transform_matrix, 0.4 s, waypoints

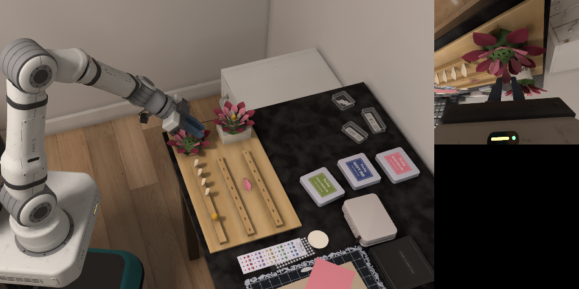R 474 304 74, 71 3 -71, -5 100 0, 20. Base. Camera 642 -741 1258, -7 64 -76, 100 9 -2
matrix: -0.707 -0.046 0.706 0.474 -0.035 0.999 0.030 0.304 -0.706 -0.003 -0.708 0.074; gripper: 0.020
base: 0.000 0.000 0.000

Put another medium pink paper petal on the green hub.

matrix: -0.707 -0.043 0.706 0.475 -0.029 0.999 0.032 0.304 -0.706 0.002 -0.708 0.068; gripper: 0.017
